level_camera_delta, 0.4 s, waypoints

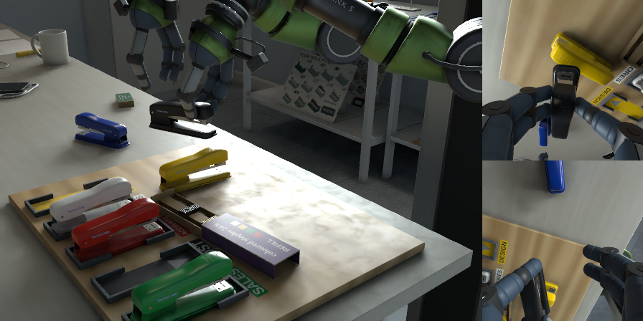R -148 259 960, 1 100 0, 50 -1 87, 47, tips 0 -33 145, 12 31 147, -12 31 146. L -68 279 848, -25 95 21, -52 5 -85, 20, tips 0 19 144, 12 -18 147, -12 -18 147. Camera 1160, 0 40 92, 100 1 0

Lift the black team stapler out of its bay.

R500500500t500500500i500500500m500500500 L569537543501486500485t500480491i500519493m500518493
